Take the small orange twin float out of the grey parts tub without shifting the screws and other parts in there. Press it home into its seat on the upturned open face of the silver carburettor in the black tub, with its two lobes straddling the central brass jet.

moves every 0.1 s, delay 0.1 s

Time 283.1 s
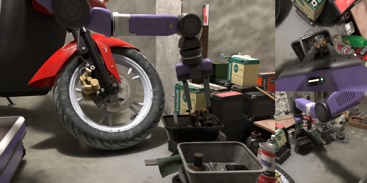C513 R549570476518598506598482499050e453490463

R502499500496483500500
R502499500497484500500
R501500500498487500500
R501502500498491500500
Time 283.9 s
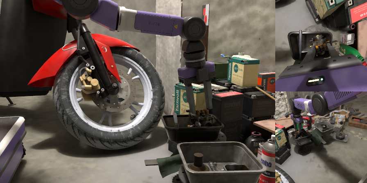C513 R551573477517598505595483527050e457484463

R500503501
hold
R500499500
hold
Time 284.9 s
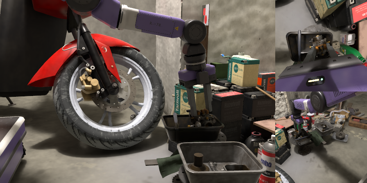C513 R551575477517598505595483527045e459482464

R499502499500500500490
R497504499
R496507499
R494510499
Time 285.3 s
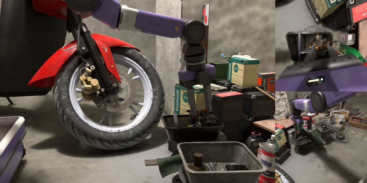C513 R551575477517598505595482527045e458482463

R493512499
R493513499
R493513499
R493510499
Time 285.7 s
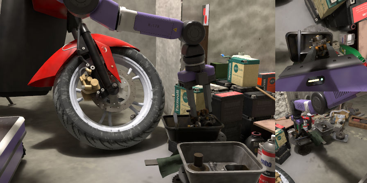C513 R551576477518598505594482527043e459482464

R494508499
R496505499
R497502499
R498500500
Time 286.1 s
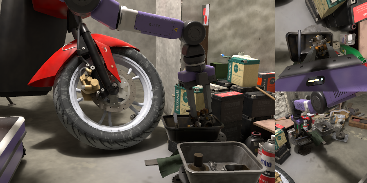C513 R551576477517598505595482527043e459482464

R498500500
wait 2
R499499499
hold
R497499499
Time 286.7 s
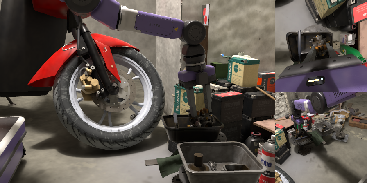C513 R551575477517598505595483527043e459482463

R495499499
R495499499
R495499499
R494499499
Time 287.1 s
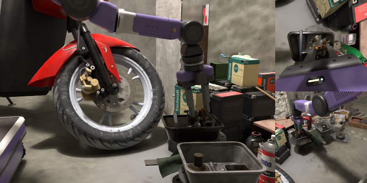C513 R549575476517598505595483527043e455487463

R495499499
R497499499
hold
hold
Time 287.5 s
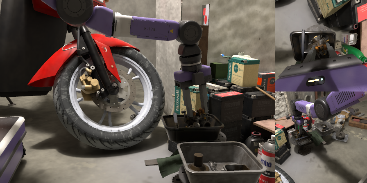C513 R547575476517598505595483527043e453490462

R499499500500496500500
R499499500500493500500
R498499500500491500500
R496499499500489500500
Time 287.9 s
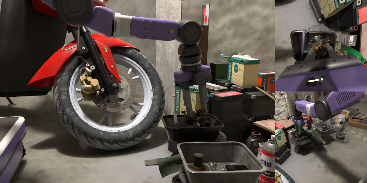C513 R547575476516598506592483534043e453490462

R495499500500488500500
R495499500500488500500
R495499500500490500500
R495499500500492500500
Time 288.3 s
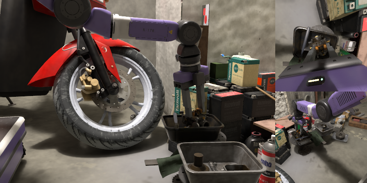C513 R545575476515598509585483550043e452492460

hold
hold
hold
R500499500500500500510
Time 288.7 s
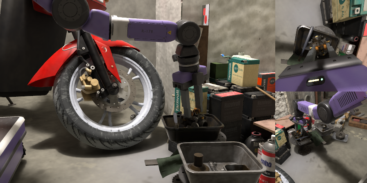C513 R544575476515598510582483555043e451493460

R500499500500500500507
hold
R500498500
R500495500
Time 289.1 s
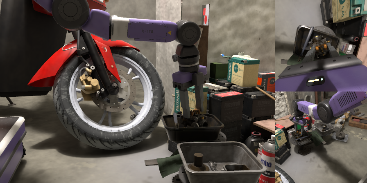C513 R544576476514599510582483555050e451493460

R499490499499500500500
R499489499498500501500
R499492500498501503500
R500495501497501504500
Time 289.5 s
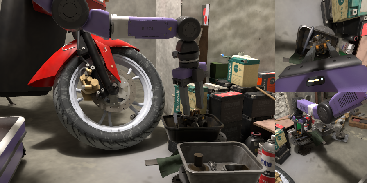C513 R544572476512599507583486554050e452492460

R500495501496501504500
R500495501496501504500
R500496501497500504500
R500496500498500503500
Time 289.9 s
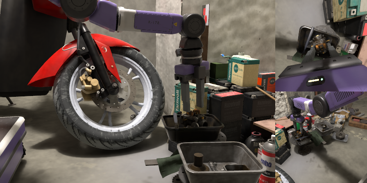C513 R544571476506600502584494554050e458484463

hold
hold
hold
R500499500500500500476
hold
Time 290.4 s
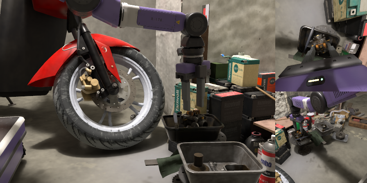C513 R544571476505600501584496554050e459482464

hold
hold
hold
hold
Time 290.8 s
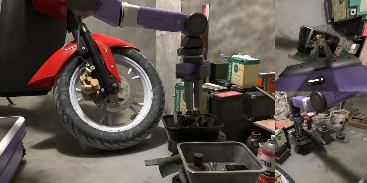C513 R544571476505600501584496554026e459481464

R500500500
R500502500
R500503500500499500500
R500503500500498500500
R500503500500497499500
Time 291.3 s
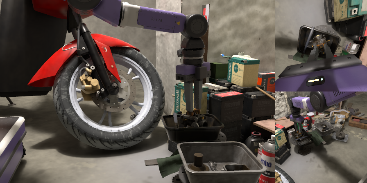C513 R544572476504600501583496555027e460479464

R499504500499495499500
R498507500499495500500
R497510499500497500500
R495513499
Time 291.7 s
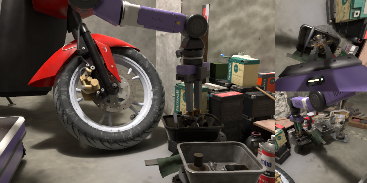C513 R544572476505600500580496560027e460479464

R494516499
R494517499
R493519499
hold
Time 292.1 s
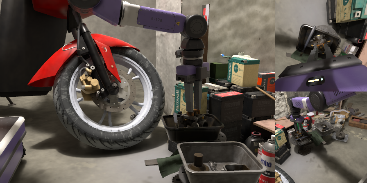C513 R544572476505600500580496560027e460480464

R493520499
R494517499
R496511499
R498505500
R499498500
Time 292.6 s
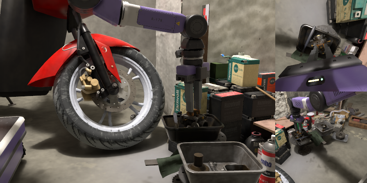C513 R544572476505600500580496560027e460480464

R500495500
hold
hold
hold
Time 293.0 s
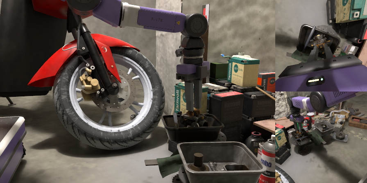C513 R544571476505600500580496560026e459481464

R500490500500500500540
R500482500500500499540
R497477499500500497540
R494474499501500494540e477532488
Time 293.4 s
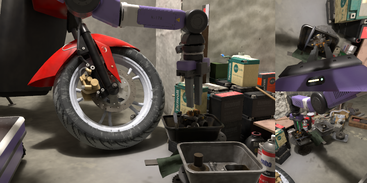C513 R544566476506600500580495560037e455487462

R492472498501500492540e474533487
R490470499501500490540
R489471499502500490523
R490475499502500492500
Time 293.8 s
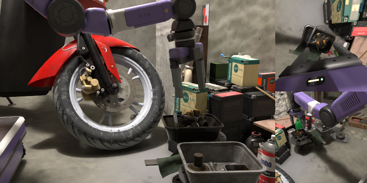C513 R540554476520598502578483560110e443501458

R493480498501500494500
R495485498500500495500
R497491499500500497500
R498496500
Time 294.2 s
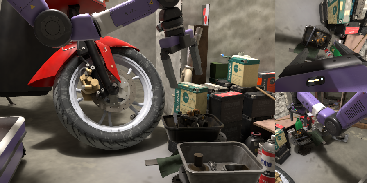C513 R537546475529596503576475560110e438506457

hold
R500499500
hold
hold
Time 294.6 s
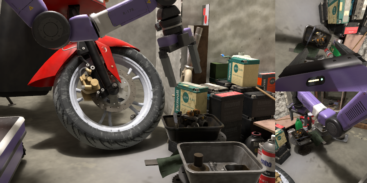C513 R537546475529596503576475560110e438506457

hold
hold
hold
hold
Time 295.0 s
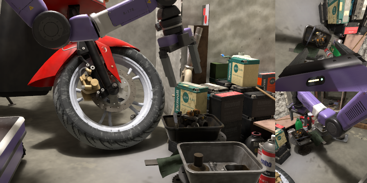C513 R537546475529596503576475560110e438506457

hold
hold
hold
hold
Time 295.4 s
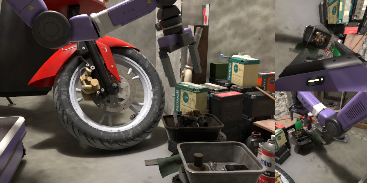C513 R537546475529596503576475560110e438506457

done
